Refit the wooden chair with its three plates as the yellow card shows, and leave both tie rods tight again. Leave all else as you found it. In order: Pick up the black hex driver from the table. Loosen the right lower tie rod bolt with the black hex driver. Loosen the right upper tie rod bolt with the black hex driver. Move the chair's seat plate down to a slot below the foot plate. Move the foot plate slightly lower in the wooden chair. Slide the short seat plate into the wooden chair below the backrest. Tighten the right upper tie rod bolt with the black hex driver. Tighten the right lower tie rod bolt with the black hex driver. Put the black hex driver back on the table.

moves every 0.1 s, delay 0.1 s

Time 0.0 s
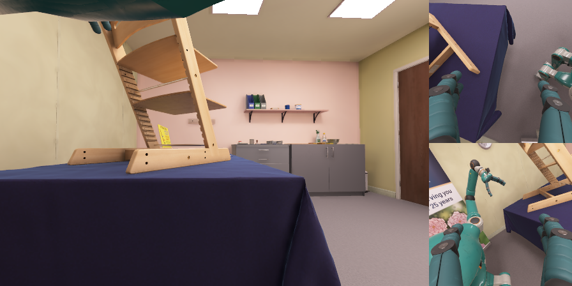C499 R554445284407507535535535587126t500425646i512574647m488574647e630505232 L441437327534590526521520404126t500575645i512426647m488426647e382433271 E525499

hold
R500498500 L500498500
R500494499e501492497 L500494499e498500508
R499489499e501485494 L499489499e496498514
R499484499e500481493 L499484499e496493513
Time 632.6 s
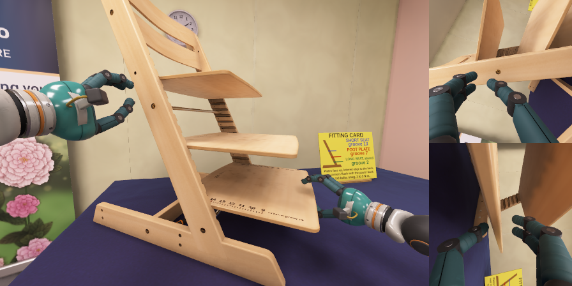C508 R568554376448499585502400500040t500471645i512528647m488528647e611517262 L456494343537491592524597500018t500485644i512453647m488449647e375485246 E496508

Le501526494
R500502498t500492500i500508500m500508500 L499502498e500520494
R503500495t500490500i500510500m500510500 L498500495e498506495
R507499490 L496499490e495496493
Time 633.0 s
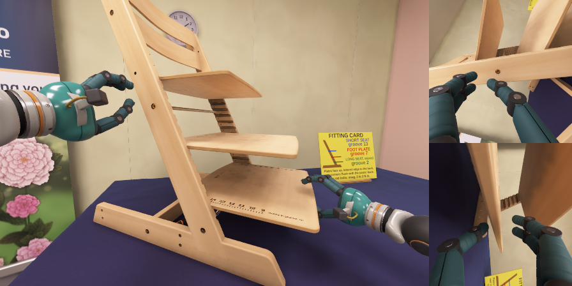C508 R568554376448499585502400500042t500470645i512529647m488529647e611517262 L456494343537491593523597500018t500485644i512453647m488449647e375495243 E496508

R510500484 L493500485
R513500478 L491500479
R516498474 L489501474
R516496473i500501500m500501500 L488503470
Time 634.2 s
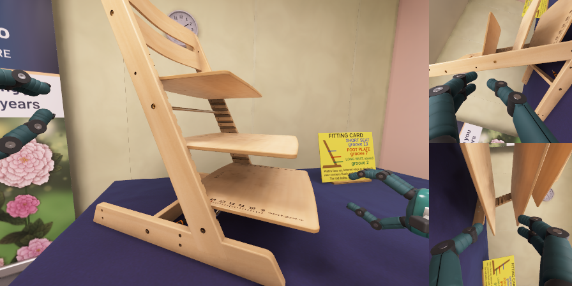C508 R584544350448499586502400500059t500461645i512538647m488538647e633506238 L444502306537491592524597500018t500485644i512453647m488449647e362491210 E496508

R502497497 L490501492502499499500e520564456
L489497496e512529475
L496499499501499500500e503507494
L500500501e501502500
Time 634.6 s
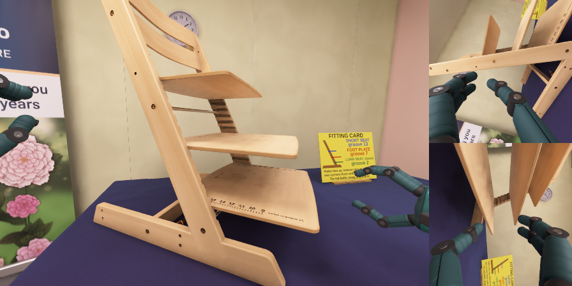C508 R585541349448498585502400499059t500461645i512538647m488538647e634504237 L443503302537490592524597501018t500485644i512453647m488449647e368515195 E496508

R500501500500500499500
hold
hold
hold
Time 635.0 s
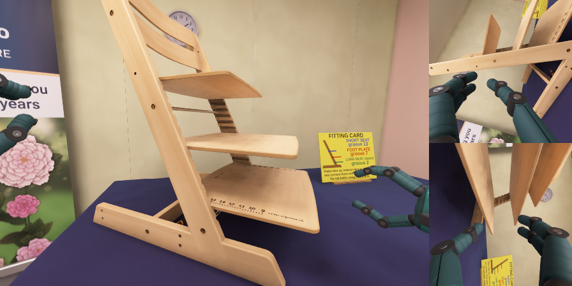C508 R585542349448499585501400499059t500461645i512538647m488538647e634504237 L443503302537490592524597501018t500485644i512453647m488449647e369516195 E496508

hold
hold
R497499501498499500500
R494499501496499498500
R491499501494499497500
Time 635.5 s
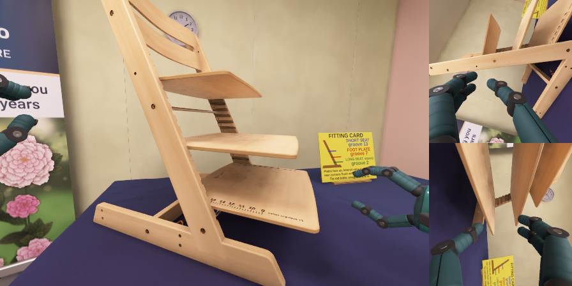C508 R584542349447501585501400501059t500461645i512538647m488538647e634504237 L443503302537490592524597501018t500485644i512453647m488449647e369516195 E496508

R488499501492498496500
R486499500490498495500
R485499498489498494500
R485499495487499492500
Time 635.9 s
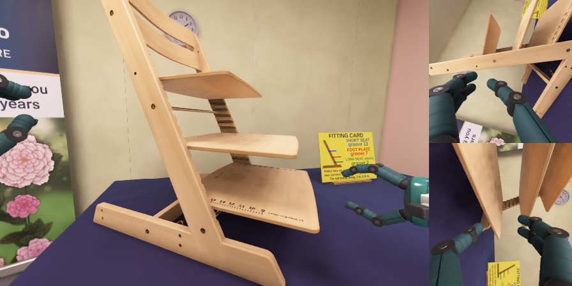C508 R579542349446515583494401514059t500461645i512538647m488538647e635499238 L443503302537490592524597501018t500485644i512453647m488449647e369515195 E496508

R485499492486499490500
R486499489485499489500
R489499485485500488500e503479501
R493499481486501486500e503478500
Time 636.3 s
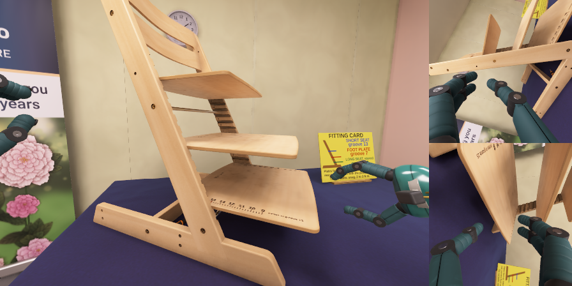C508 R573542345449540576479408534060t500461645i512538647m488538647e636491239 L443503302537490592524597501018t500485644i512453647m488449647e369515195 E496508

R498498478486502484500
R502496475486503483500
R506495472487504483500
R511495471489505482500
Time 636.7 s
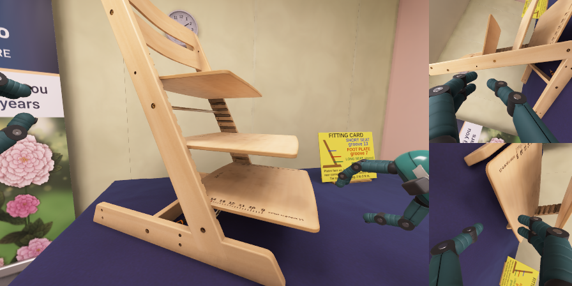C508 R573541334465565567460425553060t500461645i512538647m488538647e637481239 L443503302537490592524597501018t500485644i512453647m488449647e368515195 E496508

R515492471490506482500
R517490472491507482500
R519489472493507483500
R519488473495507484500
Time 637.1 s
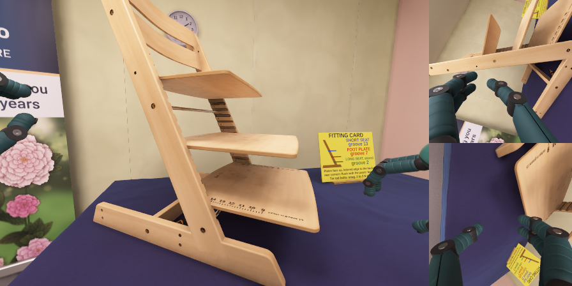C508 R580537322491580559448446566060t500461645i512538647m488538647e638472236 L443503302537490592524597501018t500485644i512453647m488449647e368515195 E496508

R519487475496507485500
R518487479496506486500
R515488482497505488500
R512490485498504491500
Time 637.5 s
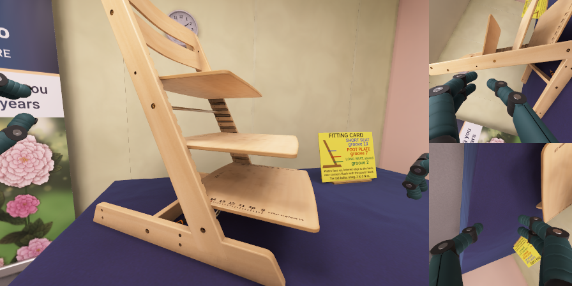C508 R589531311514583555444461573060t500461645i512538647m488538647e638466234 L443503302537490592524597501018t500485644i512453647m488449647e368515195 E496508

R510492489499503494500
R506495493500502496500
R502498497
R500500500500501499500
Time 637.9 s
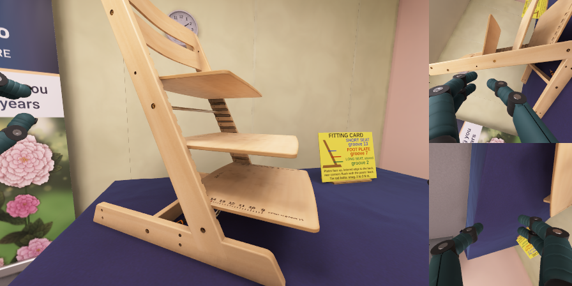C508 R593528307523581553444467576060t500461645i512538647m488538647e638463232 L443503302537490592524597501018t500485644i512453647m488449647e368515195 E496508

R500500500
hold
hold
B496501496
B486504487
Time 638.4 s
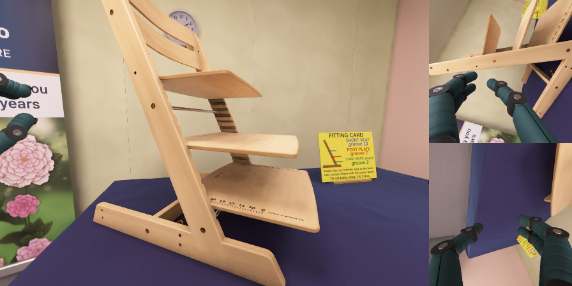C508 R593528307524581553444467576060t500461645i512538647m488538647e638463233 L443503302537490592524597501018t500485644i512453647m488449647e368515195 E496508

B473508475
B460512464
B451516455
B445518450
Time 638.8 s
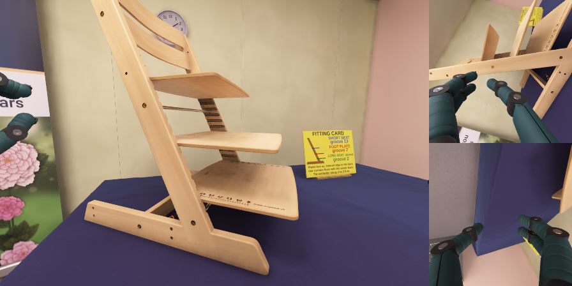C508 R593529307524581553445467576060t500461645i512538647m488538647e638463232 L443503302537490592524597501018t500485644i512453647m488449647e368515195 E496508

B443519448
B445518449
B450517453
B457514460
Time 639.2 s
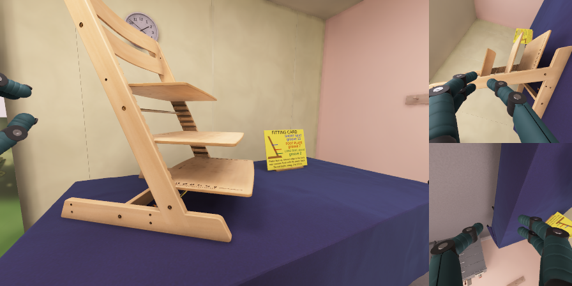C508 R593528307524581553444467576060t500461645i512538647m488538647e638463233 L443503302537490592524597501018t500485644i512453647m488449647e368515196 E496508

B468510470
B481506482
hold
B499502498
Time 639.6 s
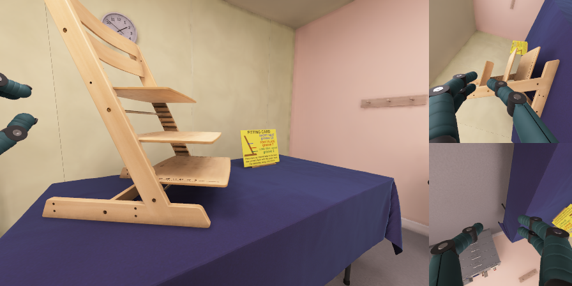C507 R593528307524581553444466576060t500461645i512538647m488538647e638463233 L443503302537490592524597501018t500485644i512453647m488449647e369515196 E496508

B497505496
B493510491
B489515488
B486518485
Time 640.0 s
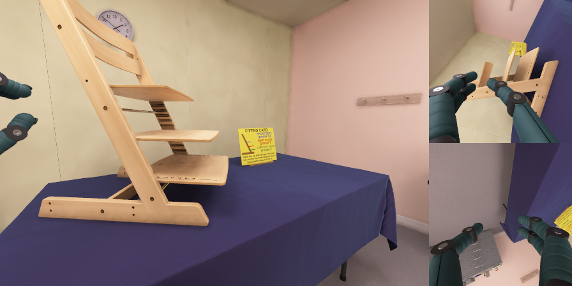C508 R593529307524581553445467576060t500461645i512538647m488538647e637463232 L443503302537490592524597501018t500485644i512453647m488449647e368515195 E496508

B483521482
B481524479
B480528476
B478531474
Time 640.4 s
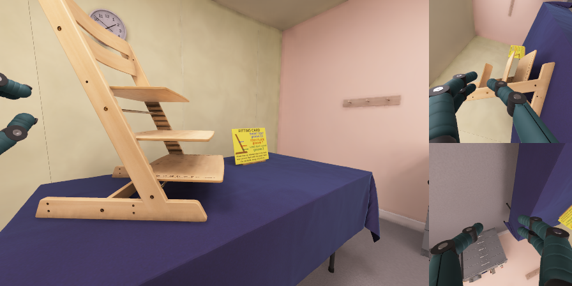C508 R593529307524581553444467576060t500461645i512538647m488538647e637463232 L443503302537490592524597501018t500485644i512453647m488449647e368515195 E496508

B476533472
B475534470
B474536469
B473537468
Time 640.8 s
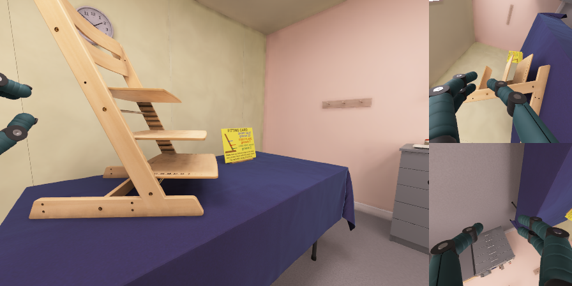C508 R593528307524581553444467576060t500461645i512538647m488538647e638463233 L443503302537490592524597501018t500485644i512453647m488449647e368515195 E496508

B472538467
B472539467
B472540467
B473539467
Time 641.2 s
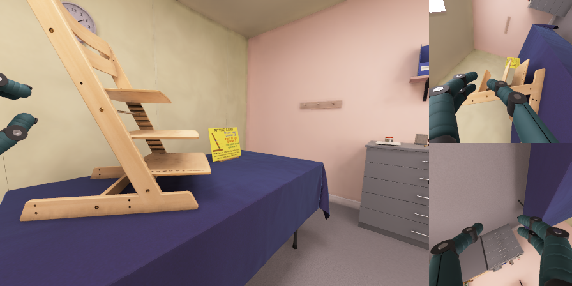C508 R593528307524581553444467576060t500461645i512538647m488538647e638463233 L443503302537490592524597501018t500485644i512453647m488449647e368515195 E496508

B473537468
B474536469
B475535470
B476533472
